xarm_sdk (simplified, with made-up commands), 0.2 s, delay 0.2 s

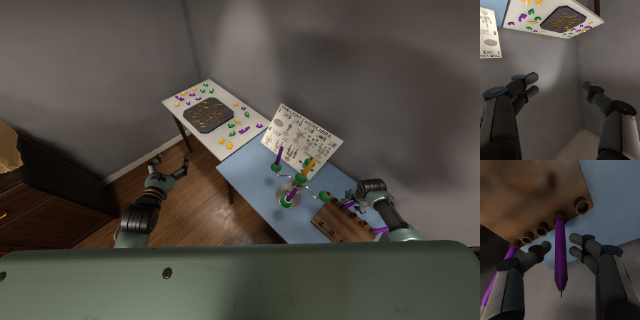R 359 -577 888, 5 -30 -95, 98 19 -1, 27, tips 0 -22 145, 12 22 146, -12 22 146. L 451 243 1176, 96 -8 -25, 13 98 17, 68, tips 0 43 146, 12 -41 147, -12 -42 147. Base. Camera 121 -3 1683, 54 -1 -84, -2 -100 0
right.set_servo_cartesian([358.8, -577.4, 888.5, -179.7, 17.9, 101.1])
right.set_gripper_position(183)
right.move_thumb(0.0, -22.4, 144.8)
right.move_index(11.5, 21.9, 146.3)
right.move_middle(-11.5, 21.9, 146.2)
left.set_servo_cartesian([451.0, 242.6, 1176.3, 145.7, 72.1, 139.7])
left.set_gripper_position(455)
left.move_thumb(0.0, 43.2, 145.6)
left.move_index(11.5, -41.1, 146.8)
left.move_middle(-11.5, -41.8, 147.0)
base.move(0.0, 0.0, 0.0)

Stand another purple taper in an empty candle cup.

right.set_servo_cartesian([358.9, -577.5, 885.6, -179.8, 17.9, 101.1])
right.set_gripper_position(185)
right.move_thumb(0.0, -22.5, 144.8)
right.move_index(11.5, 21.8, 146.3)
left.set_servo_cartesian([450.8, 242.5, 1176.4, 145.7, 72.2, 139.7])
left.set_gripper_position(457)
left.move_thumb(0.0, 43.5, 145.5)
left.move_index(11.5, -41.4, 146.9)
left.move_middle(-11.5, -42.1, 147.0)
